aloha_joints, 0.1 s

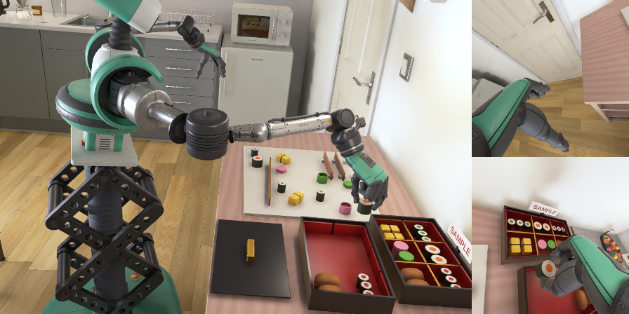R joints 90 67 -80 72 54 -75 64, 583 -562 130, 0 0 -100, 55 -83 0, 18, tips 15 23 124, 15 69 125, 7 44 68, -10 41 60, -22 40 55. L joints 65 96 -42 132 75 -75 50, 423 338 211, 0 0 -100, -98 -18 0, 96, tips 15 12 123, 21 -106 124, 4 -106 125, -13 -107 122, -28 -104 102. Torso joints 252. Base. Camera -73 -1354 689, 32 85 -43, 95 -32 7
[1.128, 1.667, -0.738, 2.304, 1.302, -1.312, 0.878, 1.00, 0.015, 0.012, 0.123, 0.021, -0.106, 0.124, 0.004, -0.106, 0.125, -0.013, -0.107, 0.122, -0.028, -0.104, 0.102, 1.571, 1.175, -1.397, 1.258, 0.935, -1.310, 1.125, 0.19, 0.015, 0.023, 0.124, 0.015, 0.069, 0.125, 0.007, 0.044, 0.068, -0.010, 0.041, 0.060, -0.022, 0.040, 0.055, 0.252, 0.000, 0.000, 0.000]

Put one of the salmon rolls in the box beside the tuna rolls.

[1.128, 1.667, -0.738, 2.304, 1.302, -1.312, 0.878, 1.00, 0.015, 0.012, 0.123, 0.021, -0.106, 0.124, 0.004, -0.106, 0.125, -0.013, -0.107, 0.122, -0.028, -0.104, 0.102, 1.579, 1.239, -1.371, 1.230, 0.923, -1.358, 1.139, 0.04, 0.016, 0.027, 0.123, 0.016, 0.065, 0.125, 0.007, 0.044, 0.069, -0.010, 0.041, 0.060, -0.021, 0.040, 0.055, 0.252, 0.000, 0.000, 0.000]
